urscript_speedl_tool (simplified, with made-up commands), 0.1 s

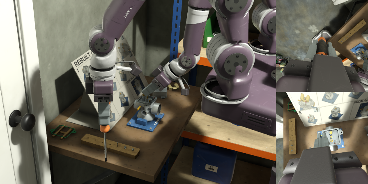R 53 702 1285, -63 74 24, 36 1 93, 3. L -77 572 899, 1 100 0, -8 0 100, 32. Base. Camera 852, 1 48 88, 100 -3 0

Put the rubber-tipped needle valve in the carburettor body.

right: speedl(in_tool([-0.037, 0.085, -0.016, -0.12, 0.00, 0.09]), a=5)
right: rq_move(240)
left: speedl(in_tool([-0.003, -0.001, -0.001, 0.00, 0.00, 0.00]), a=5)
left: rq_move(192)
set_base([0.000, 0.000, 0.00])
